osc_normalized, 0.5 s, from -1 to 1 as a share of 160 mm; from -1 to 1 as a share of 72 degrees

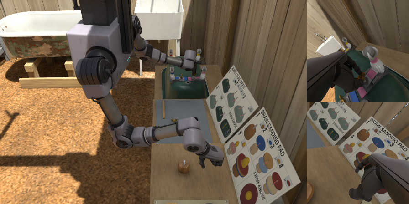R 499 -191 168, 0 0 -100, 84 54 0, 30, tips 15 15 124, 23 77 125, 5 43 74, -11 40 66, -27 38 59. L 345 716 71, 2 2 -100, -6 -100 -3, 2, tips 15 -35 124, 21 -59 125, 5 -44 63, -12 -43 56, -28 -40 51. Base. Camera 450 -1011 1111, -19 78 -60, 98 21 -3

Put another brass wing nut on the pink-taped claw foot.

[0.000, 0.000, 0.000, 0.000, 0.000, 0.000, 0.37, 0.000, 0.000, 0.000, 0.000, 0.000, 0.000, 0.000, 0.000, 0.000, 0.000, 0.000, 0.000, 0.000, 0.000, 0.000, -0.009, -0.005, -0.085, 0.000, 0.000, 0.000, 1.00, 0.011, 0.007, 0.001, 0.000, 0.008, -0.008, 0.000, -0.006, 0.001, 0.000, 0.000, 0.000, 0.000, 0.000, 0.000, 0.000, 0.000, 0.000]
